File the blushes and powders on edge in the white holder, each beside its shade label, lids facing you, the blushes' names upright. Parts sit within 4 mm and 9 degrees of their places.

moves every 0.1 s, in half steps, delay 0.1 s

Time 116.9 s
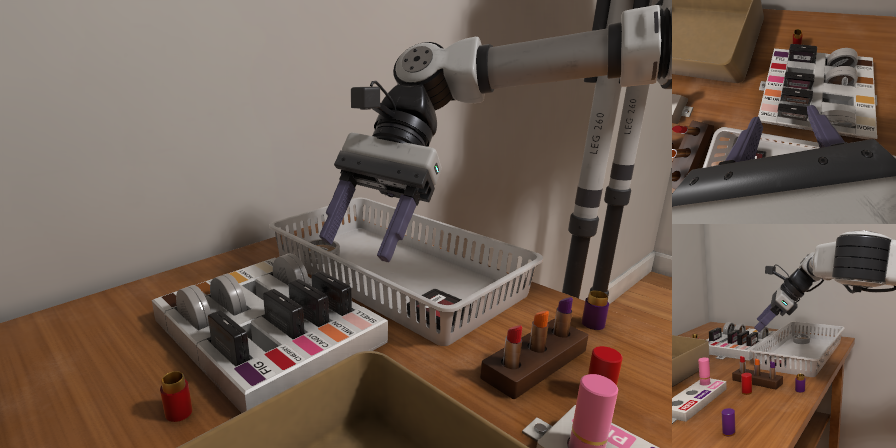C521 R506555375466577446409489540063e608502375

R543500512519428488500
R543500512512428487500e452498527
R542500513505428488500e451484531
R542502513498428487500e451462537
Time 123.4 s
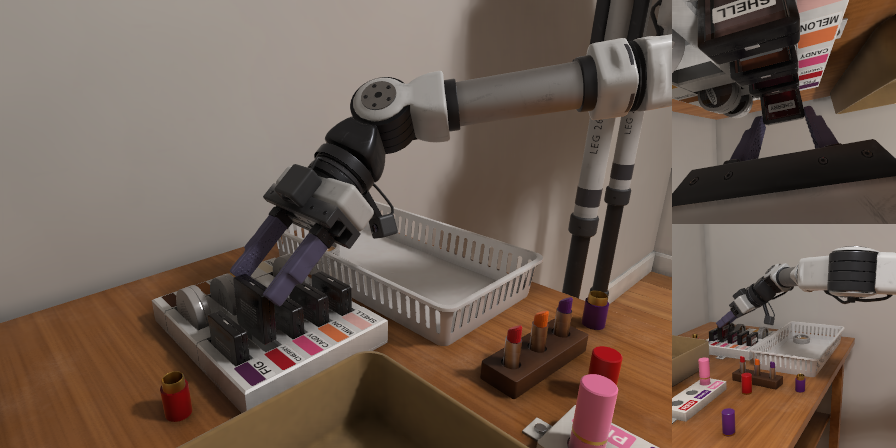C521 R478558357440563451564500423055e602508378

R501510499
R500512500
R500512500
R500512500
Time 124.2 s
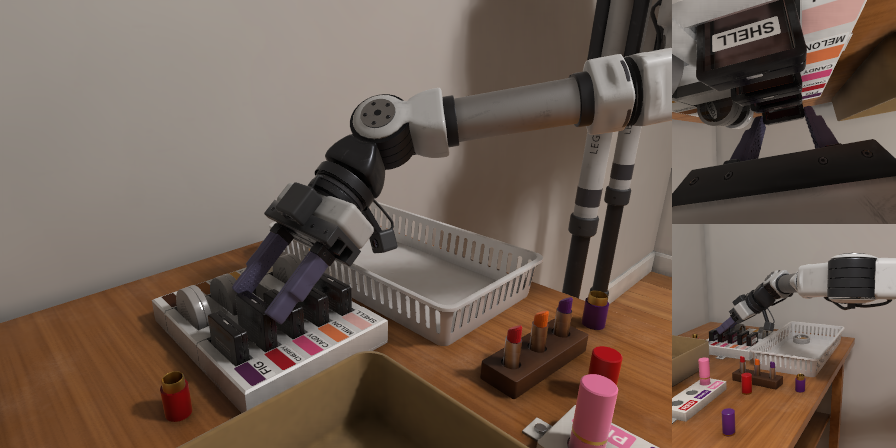C521 R478563357440563451564500423055e602511378

R500510500
R500510500
Re494494500
hold
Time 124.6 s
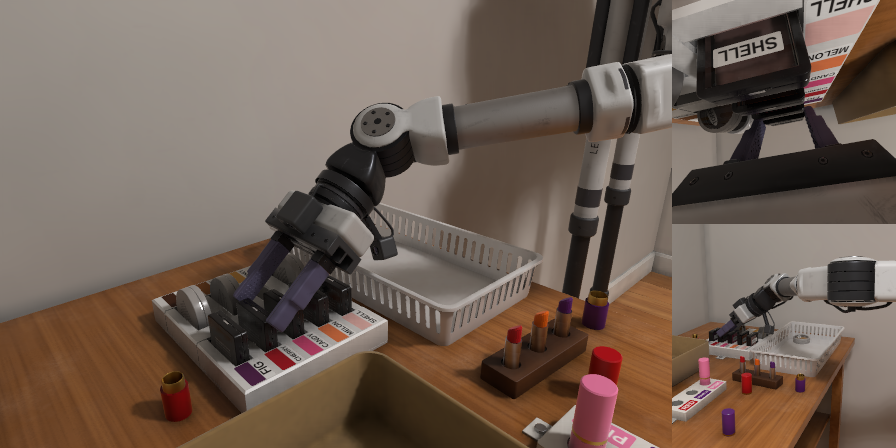C521 R478565357440563451564500423055e602511378

R500502500
hold
R500502500501500499511
hold
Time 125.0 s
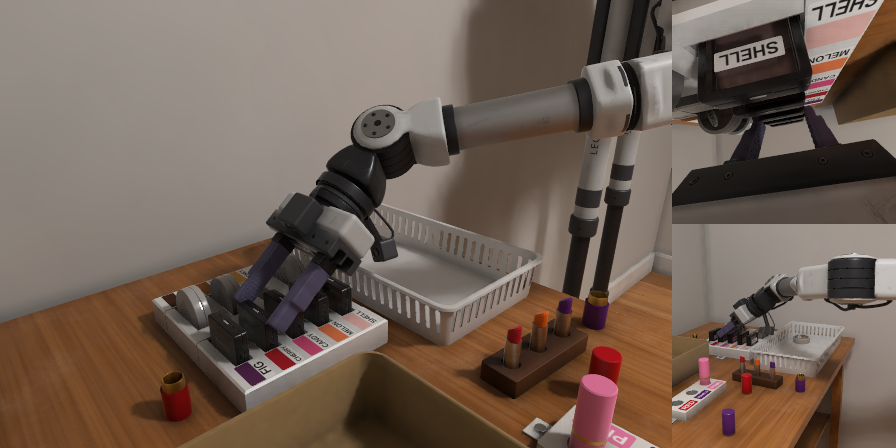C521 R478565357440563451564500423055e602511378

hold
hold
hold
hold
R500496500
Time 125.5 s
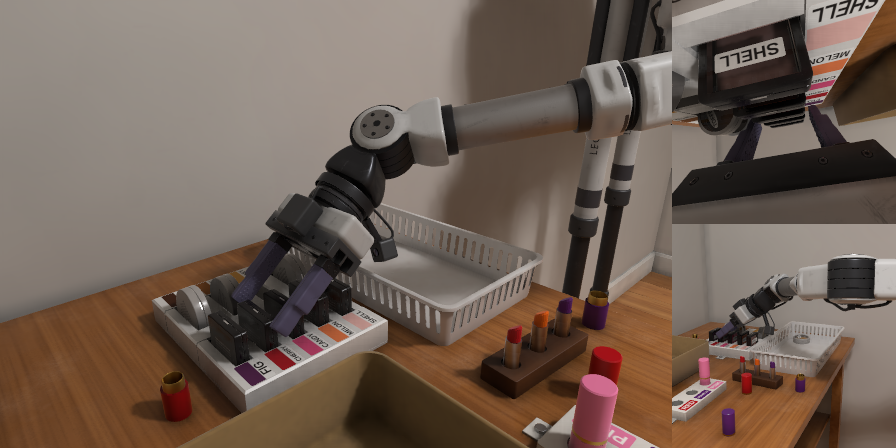C521 R478565357441564451564500423066e602511378

R500488500
R500478503
R503462511500506497500
R506454524501512493500
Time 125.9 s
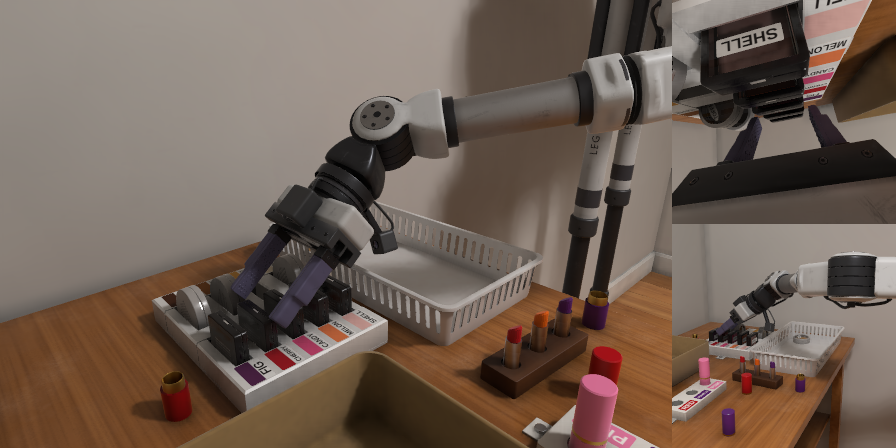C521 R479561358441564452563500422066e602509377

R510464549502524486500
R516484576503536481500e517468493
R521498594505546480500e521470492
R523500601506552481500e525480490
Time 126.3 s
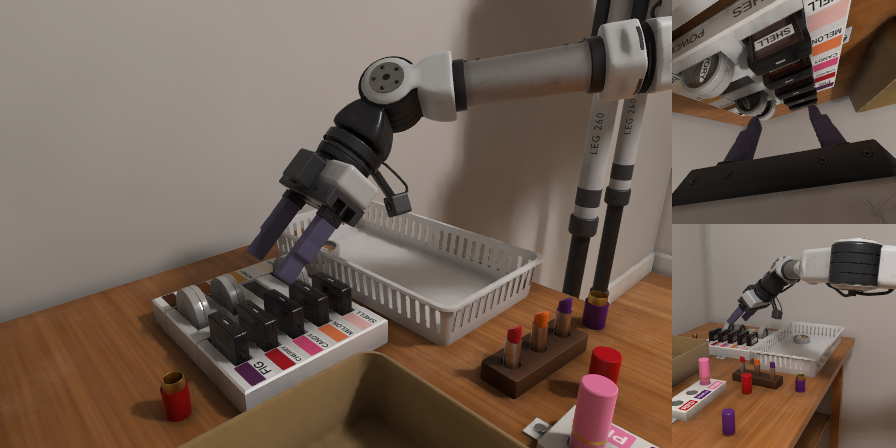C521 R482556374439573470539495408066e606502376

R524502605506556484500e522492490
R523500606505558488500e522500490
R525500608507558493500e515506492
R525500608507558495500e515514492
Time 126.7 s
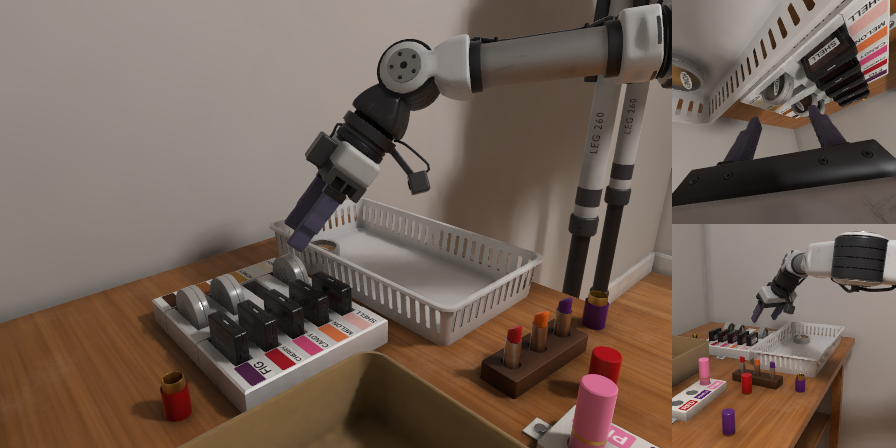C521 R486556394438578495504497400066e610501374

R524502605507558501500e512526492
R523504604506556505500e512538492
R519514590506548508500e508542491
R515524570505538507500
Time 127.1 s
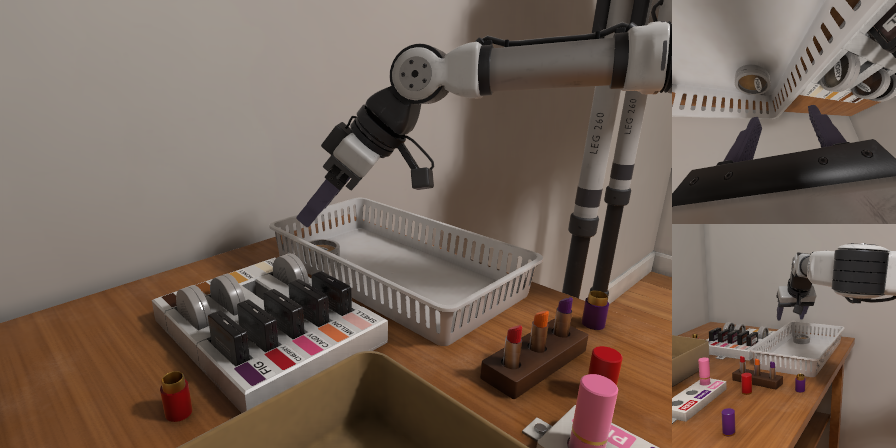C521 R491557414439577522466500406066e612508373

R510526543503524505500
R504520522502512504500
R503512508
hold
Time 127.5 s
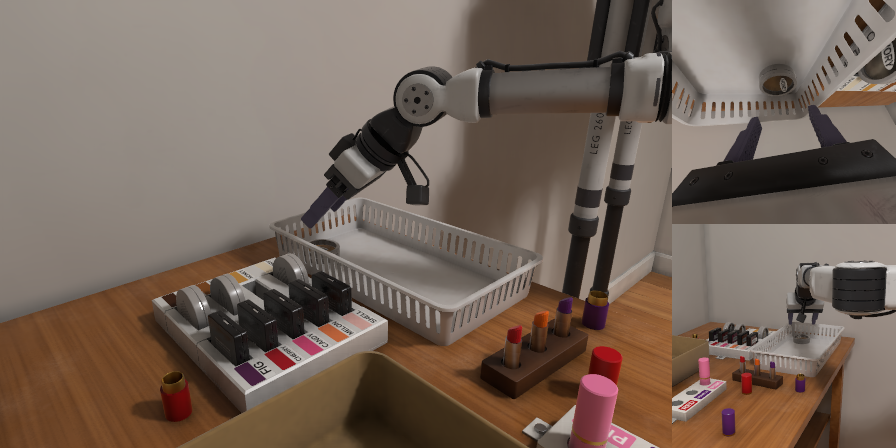C521 R493562420440574530455500410066e613513373

hold
hold
R499508499
R499516499
R500530500
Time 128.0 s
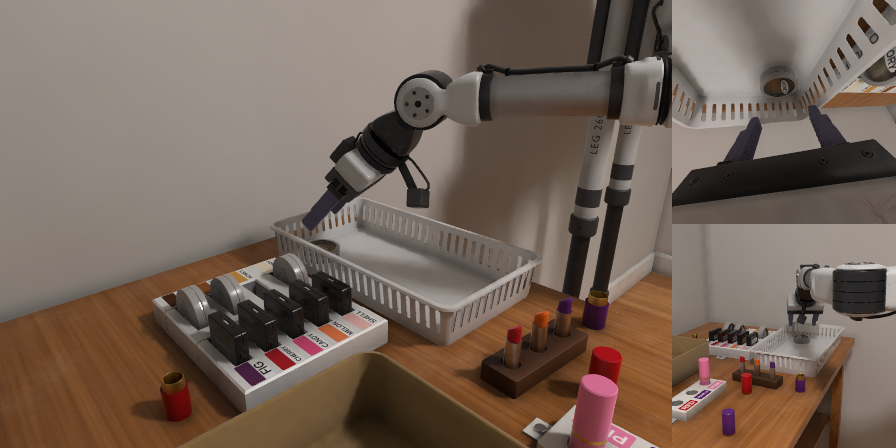C521 R492563420440574530456500410066e612514373

R500540500
R500548500e497522503
R500546500e497520503
R500538500e497518503
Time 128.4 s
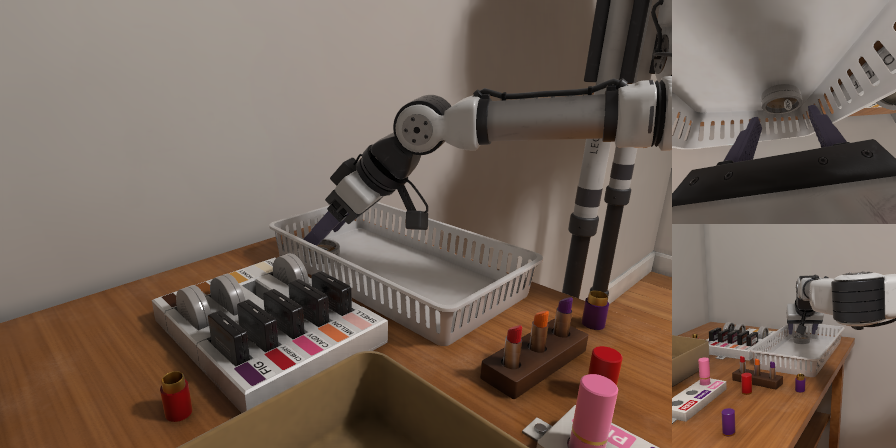C521 R492572420440574530455500410066e612518373

R501528499e499512501
R500516500
R500510500
hold
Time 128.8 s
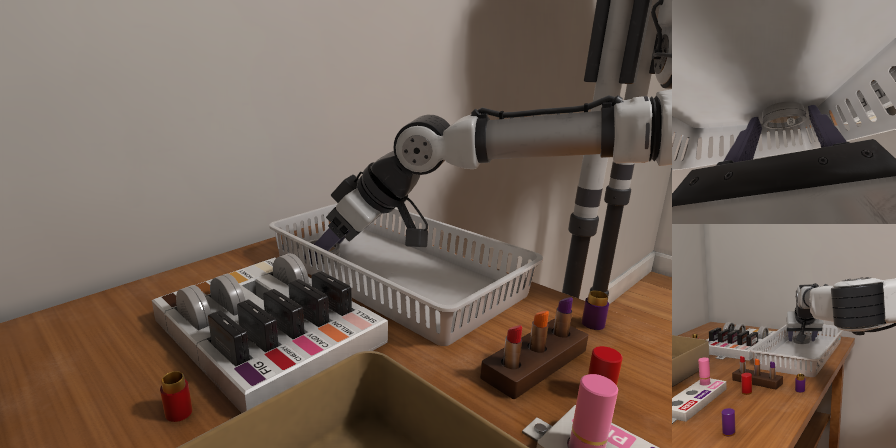C521 R492577420440574530456500410066e612520373

hold
hold
R500500500500500500487
hold
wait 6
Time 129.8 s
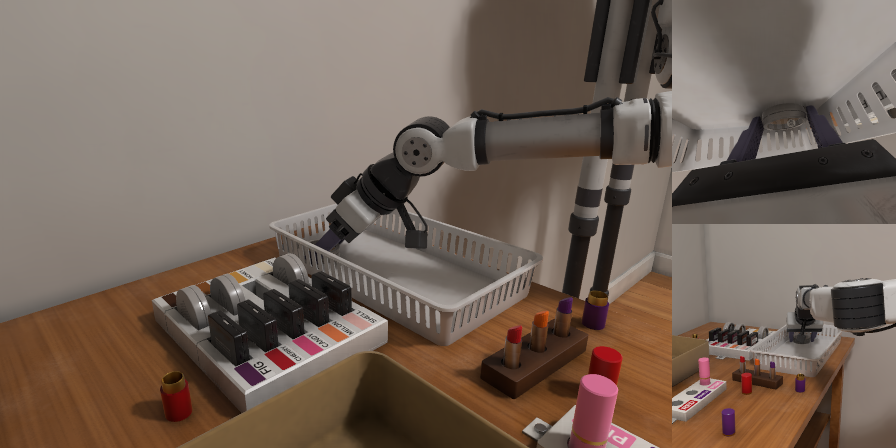C521 R492577420440574530456500410057e612520373

hold
hold
R500500500500500500495
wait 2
R500490500
R501476499499502499500
R498446493493506502500
R495420488483510504500e497448497
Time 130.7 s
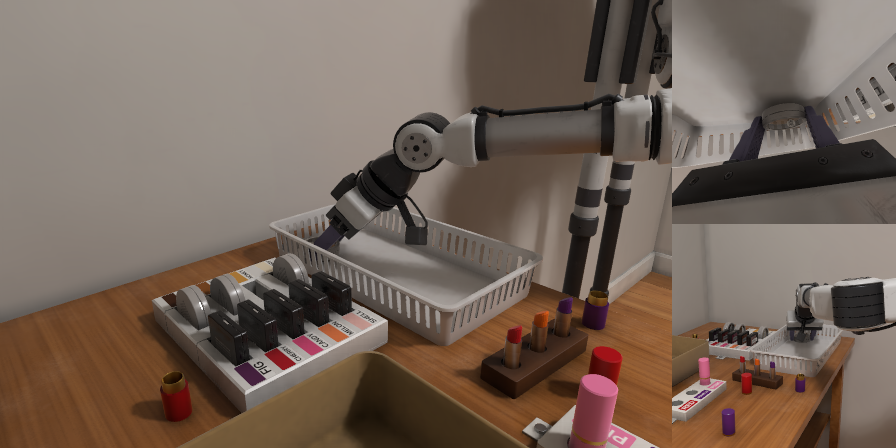C521 R493573420441575529455499411056e612518373

R489408474462524509500
R482414463441538512500e485412508
R476442449424548513500e480416514
R473468443416554510500e476430518
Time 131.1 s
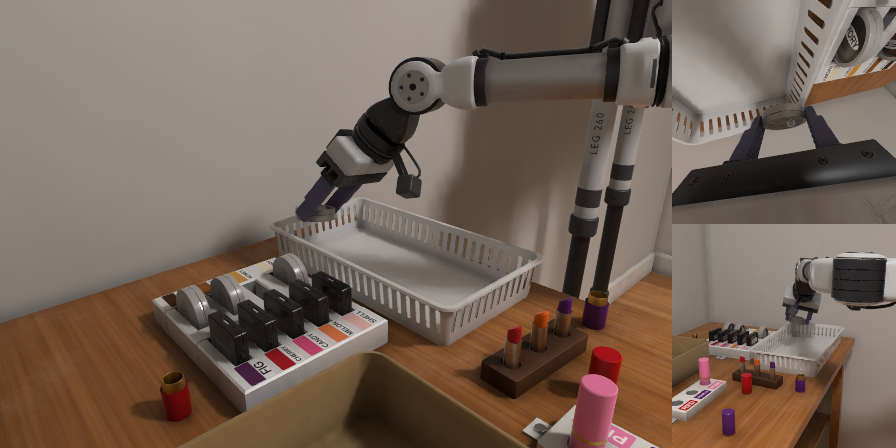C521 R490556414440578517439470427056e609502374

R472490438411558506500e474448520
R472496438409560499500e470450524
R472500438409560494500e466450529
R472500438409560488500e465450533
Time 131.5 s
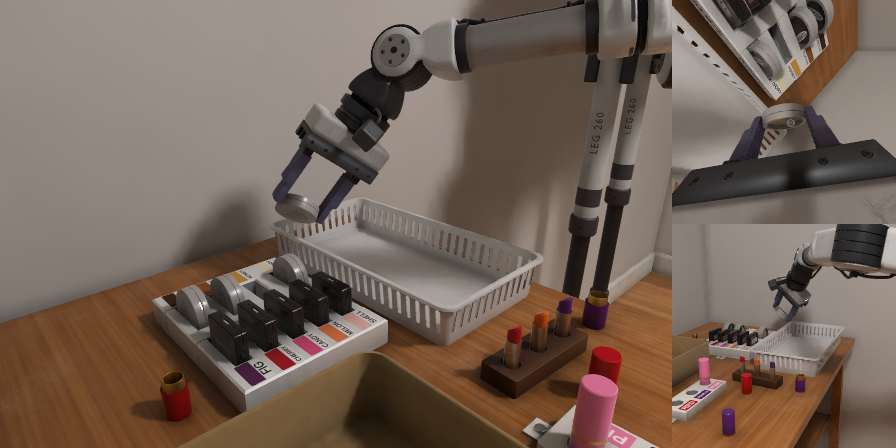C521 R484553401440580491421440488056e603491379

R472500438410558484500e464458535
R473500441411556480500e462466536
R474504442415552475500e460476536
R477512447425544473500e466504523
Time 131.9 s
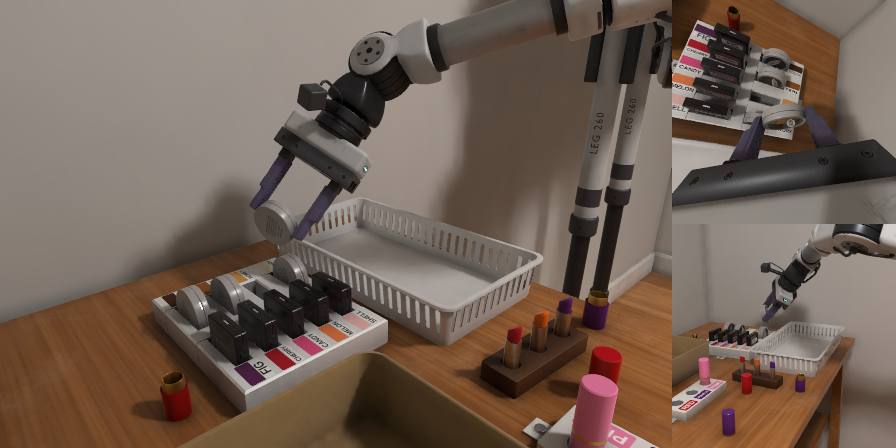C521 R478553389441574466424465554056e595484387

R484528461444532479500e474524511
R490544478464520486500
R495540488483510492500
R497526497494504497500
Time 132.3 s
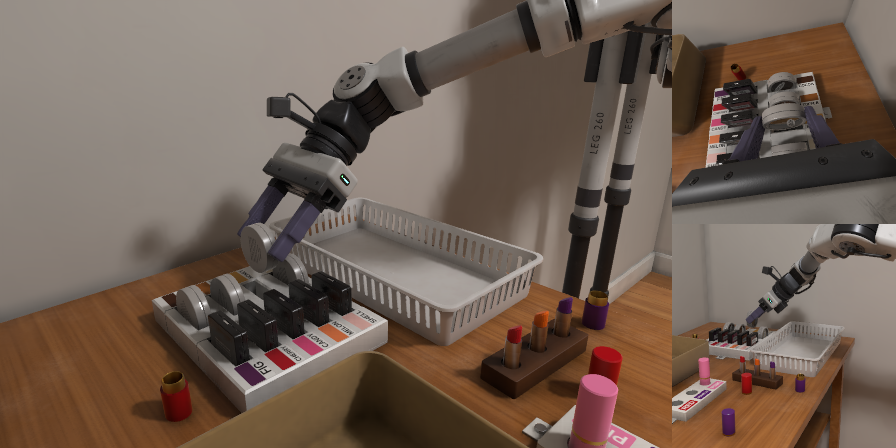C521 R475560381443567452435499576056e590489389

R500512500
hold
R500500500
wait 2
R500504500
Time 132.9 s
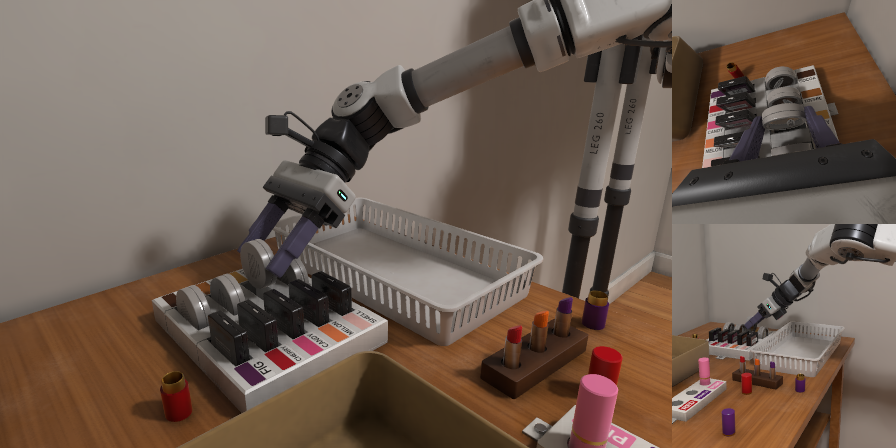C521 R475562381443566452436500576056e590490389

R500508500
R500510500
R499510499
R500510500
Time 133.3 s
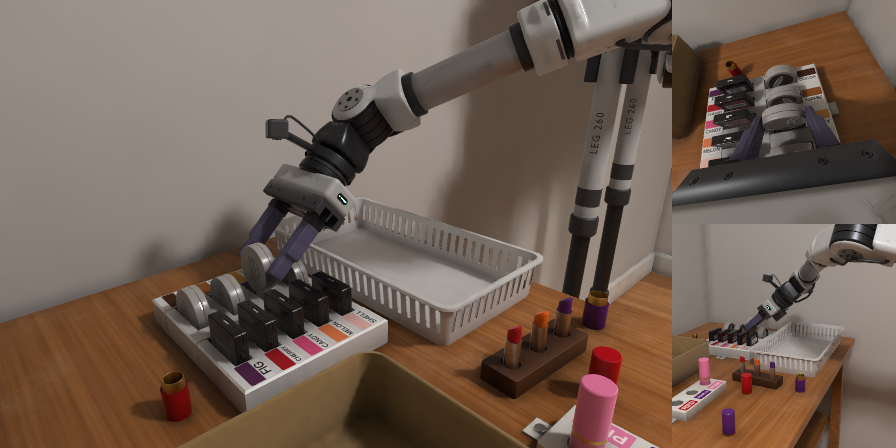C521 R475564381443566452436500576056e590491389

R500510500
R500510500
R500510500
R500510500
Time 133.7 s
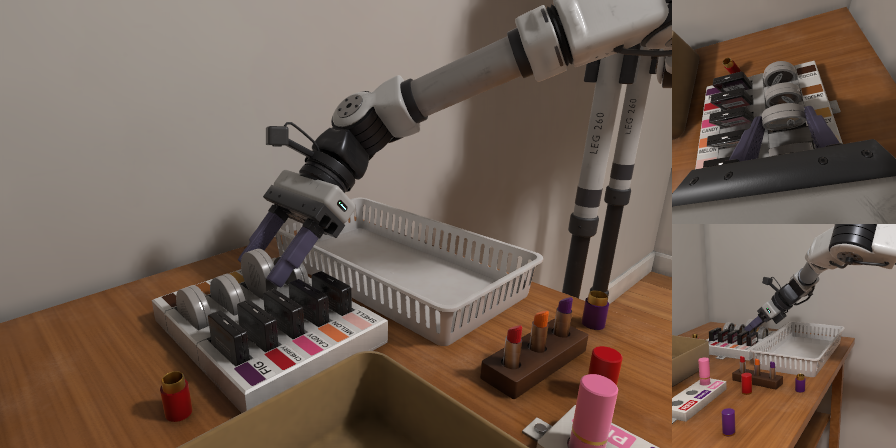C521 R475566381443566452435500576056e589492389

R500510500
R500510500
R501510501
R501508501
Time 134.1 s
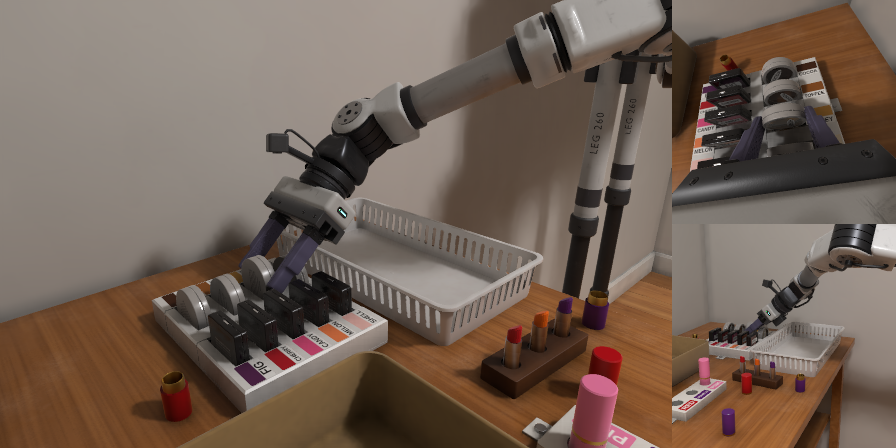C521 R475568381443566452436500576056e589494388

R500508500
hold
hold
hold
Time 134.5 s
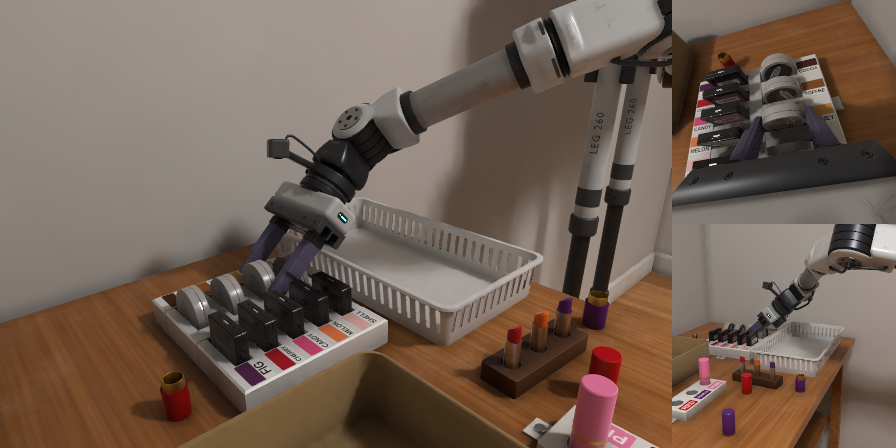C521 R475569381443566452436500576056e589494388

R500502500500500500510
hold
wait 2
R499502501
hold
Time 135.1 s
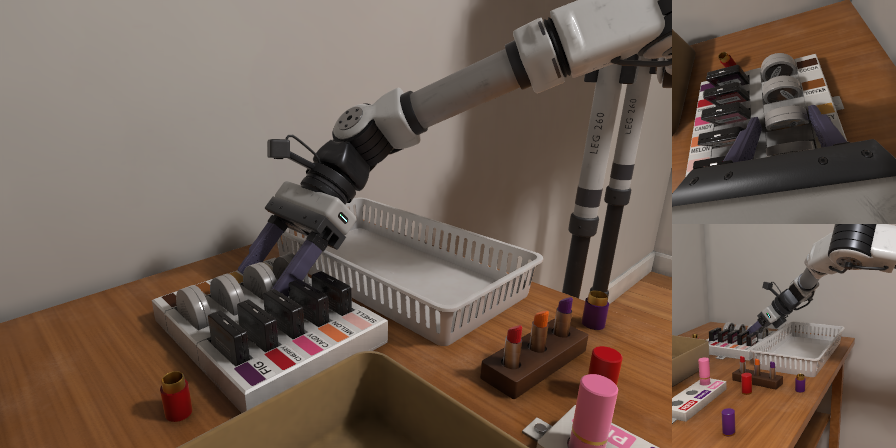C521 R475569381443566452435500576066e589494388

R499498501
R499492501
R504470501
R513442504501500499500e517454499
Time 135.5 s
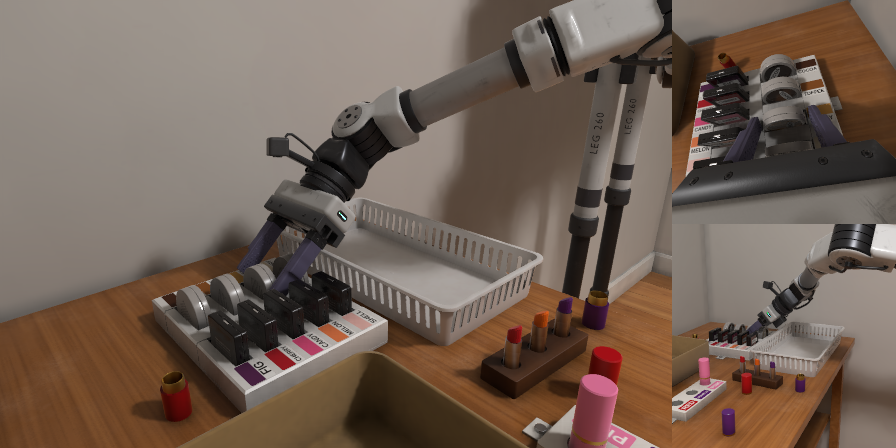C521 R476565382443566452436500576066e589493388

R527420508e529440494
R543412515503500497500e546450482
R552422517504500496500e552474472
R550440516504500496500e551490470
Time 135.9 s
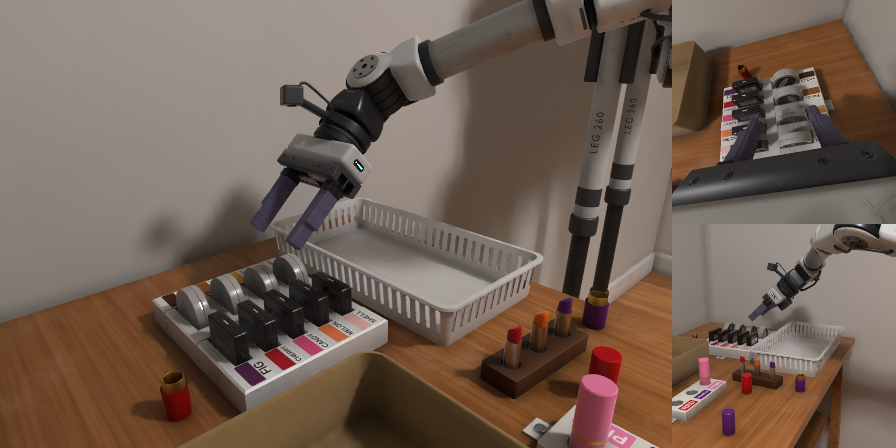C521 R483550384444568453436500576066e598483385

R539464513504500496500e534496480
R523488507
R510502504
hold
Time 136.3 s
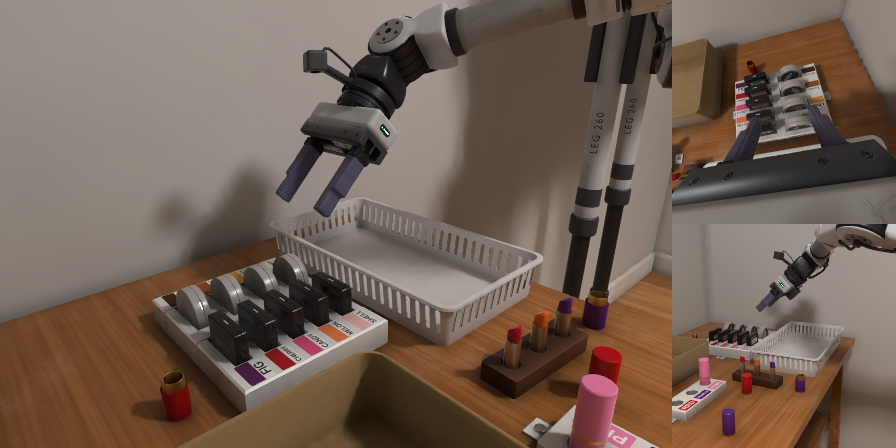C521 R489546386445570454436500577066e603483382

hold
hold
hold
hold
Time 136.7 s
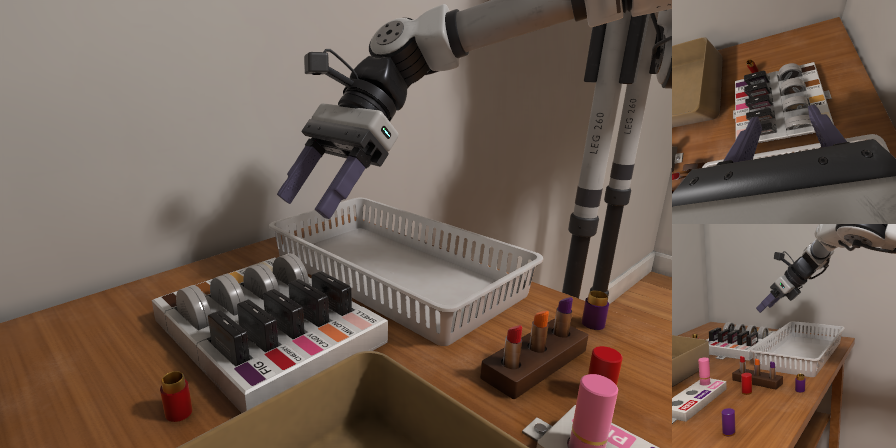C521 R489546386445570454436500576066e603483382

hold
hold
hold
hold
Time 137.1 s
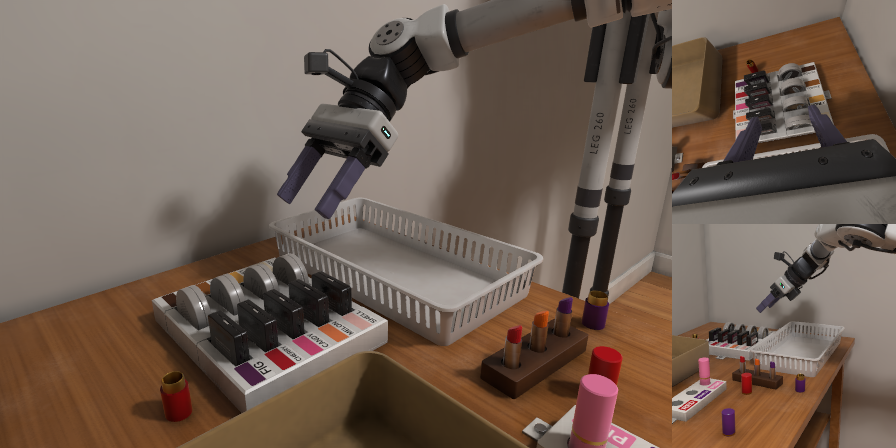C521 R489546386445570454436500576066e603483382

done
